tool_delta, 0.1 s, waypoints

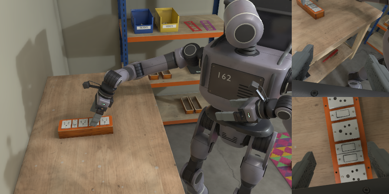R -234 759 989, -46 88 -6, -15 -1 99, 94. L 291 595 814, -66 46 59, 67 1 74, 94. Camera 852, 0 55 83, 100 0 0

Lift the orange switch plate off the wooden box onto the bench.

R497514524501501500500
